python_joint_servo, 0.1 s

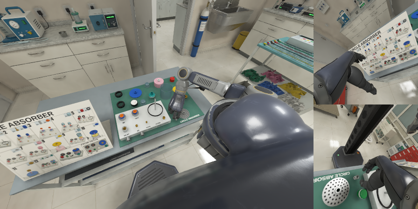R joints 78 73 -97 94 107 -99 -112, 318 -308 82, 0 1 -100, -64 77 1, 28, tips 15 25 124, 23 68 125, 6 68 125, -10 40 66, -22 39 60. L joints -91 -67 146 124 83 -114 16, 319 370 309, 0 0 -100, -100 0 0, 96, tips 15 12 123, 21 -106 124, 4 -106 125, -13 -107 122, -28 -104 102. Torso joints 557. Base. Head -30 54. Camera 95 -37 629, 51 -30 -81, -50 -86 0
right.servo_j([1.359, 1.273, -1.692, 1.632, 1.868, -1.720, -1.950])
right.gripper.move(0.028)
right.move_thumb(0.015, 0.025, 0.124)
right.move_index(0.023, 0.068, 0.125)
right.move_middle(0.006, 0.068, 0.125)
right.move_ring(-0.010, 0.040, 0.066)
right.move_little(-0.022, 0.039, 0.060)
left.servo_j([-1.583, -1.164, 2.543, 2.167, 1.443, -1.983, 0.279])
left.gripper.move(0.096)
left.move_thumb(0.015, 0.012, 0.123)
left.move_index(0.021, -0.106, 0.124)
left.move_middle(0.004, -0.106, 0.125)
left.move_ring(-0.013, -0.107, 0.122)
left.move_little(-0.028, -0.104, 0.102)
torso.move(0.557)
base.move(0.000, 0.000, 0.000)
head.move(-0.528, 0.941)

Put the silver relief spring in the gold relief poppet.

right.servo_j([1.360, 1.248, -1.723, 1.613, 1.822, -1.712, -1.999])
right.move_index(0.024, 0.068, 0.125)
right.move_middle(0.007, 0.068, 0.125)
right.move_little(-0.021, 0.039, 0.060)
